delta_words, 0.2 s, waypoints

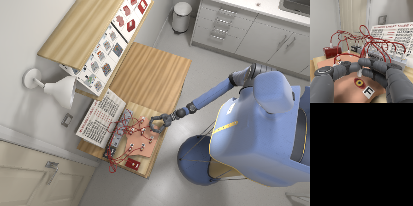R -43 1525 418, -91 11 -40, -40 2 92, 0, tips 0 -13 159, 15 1 157, -15 12 162. Base. Camera 2438, 0 93 38, 100 0 0

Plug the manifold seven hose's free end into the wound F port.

R right 1 down 1 away 1 tipaway 0t500506496i500500500m500489495 B500500500
